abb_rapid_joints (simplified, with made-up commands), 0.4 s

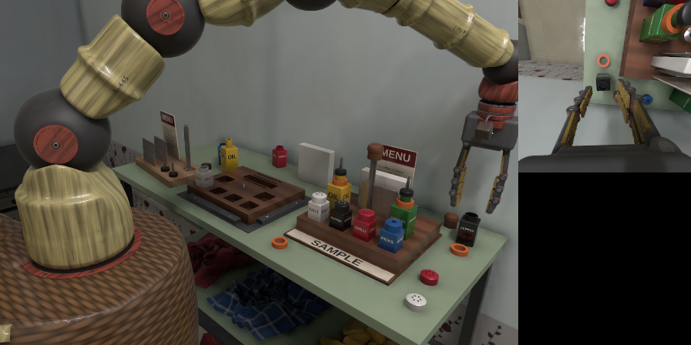R joints 43 44 20 52 0 65 -39, 595 -520 103, -1 1 -100, 7 100 1, 52. Torso joints 217. Base. Camera -282 -547 460, 78 50 -37, 54 -84 1
MoveAbsJ [42.8,43.6,19.7,51.9,0.4,65.2,-39.2], v10, fine, tool0;
g_MoveTo 52.4;
Set_torso [217.5];
Set_base [0.0,0.0,0.0];

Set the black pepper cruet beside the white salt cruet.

MoveAbsJ [42.8,43.8,19.9,51.9,0.4,64.6,-39.1], v20, fine, tool0;
